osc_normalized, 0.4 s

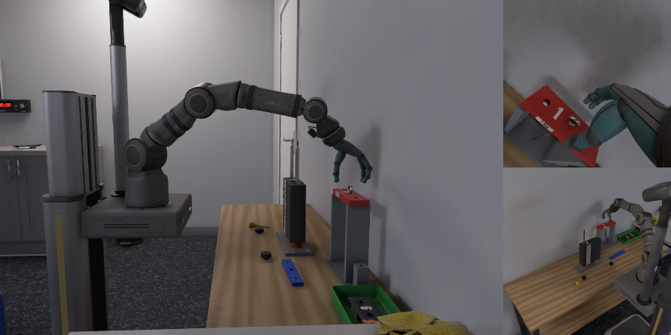R 657 -142 274, -1 0 -100, 100 2 -1, 62, tips 13 2 104, 20 77 105, 5 77 105. Base. Camera 351 -1188 438, 3 99 -13, 100 -3 0

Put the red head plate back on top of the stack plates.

[-0.001, -0.003, -0.066, 0.001, -0.004, 0.001, -0.55, 0.000, 0.000, 0.000, 0.000, 0.000, 0.000, 0.000, 0.000, 0.000, 0.000, 0.000, 0.000]
